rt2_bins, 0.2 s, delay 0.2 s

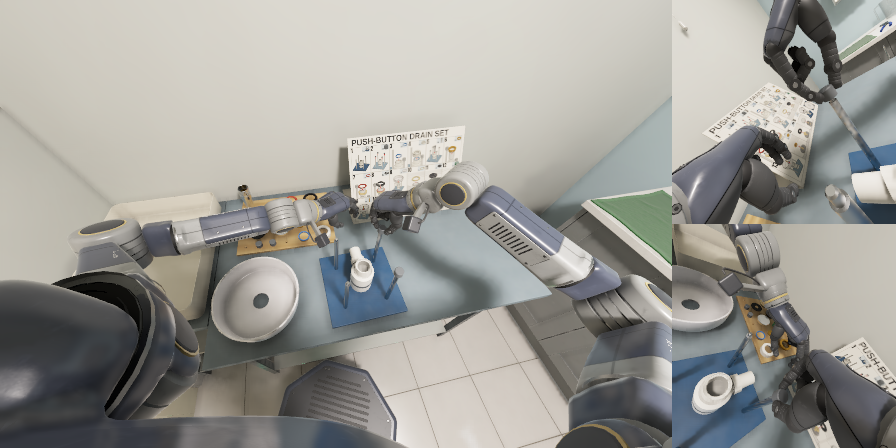R 483 -19 193, 0 0 -100, 47 88 0, 6, tips 15 32 123, 16 62 124, 7 45 63, -10 43 56, -22 42 51. L 543 85 132, 33 -26 -91, -71 56 -42, 34, tips 15 -22 124, 24 -71 126, 6 -72 126, -10 -40 66, -22 -39 59. Base. Head 13 52. Camera 108 18 664, 60 14 -79, 23 -97 0

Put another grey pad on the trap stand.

0 128 128 128 128 128 128 255 128 128 128 128 128 128 128 128 128 128 128 128 128 128 128 128 128 128 128 128 128 164 128 128 128 128 128 128 128 128 128 128 128 128 128 128 128 128 128 128 128 128
